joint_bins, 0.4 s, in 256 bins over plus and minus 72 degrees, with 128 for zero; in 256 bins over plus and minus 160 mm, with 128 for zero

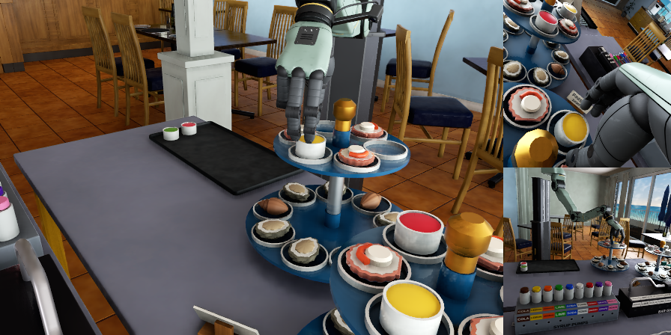R joints 27 42 71 1 -76 -1, 760 -326 277, 1 -1 -100, 90 -44 1, 64, tips 19 14 149, 31 96 150, 8 97 150, -13 50 73. Torso joints 789. Base. Camera 1436 -491 517, -90 9 -43, 10 100 1

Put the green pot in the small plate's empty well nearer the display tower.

137 118 153 127 113 131 147 128 128 128 128 128 128 128 129 128 128 127 131 128 128 128 128
